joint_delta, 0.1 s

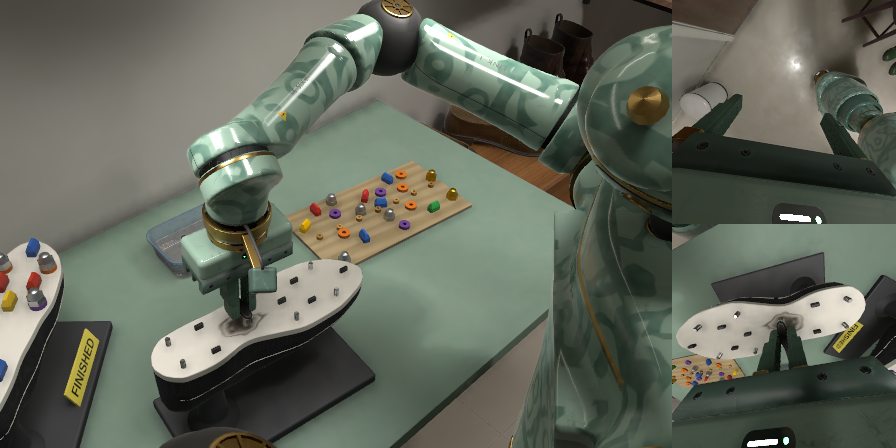R joints 118 16 -99 94 -112 105 -96, 496 -35 195, 7 -5 -100, 65 76 1, 11. L joints 126 13 70 109 23 116 14, 202 580 301, 0 0 -100, 0 -100 0, 110. Torso joints 258. Base. Camera 273 466 787, 16 -74 -66, -97 -23 2

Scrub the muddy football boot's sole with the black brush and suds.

R499498499497499499499489 B500500500
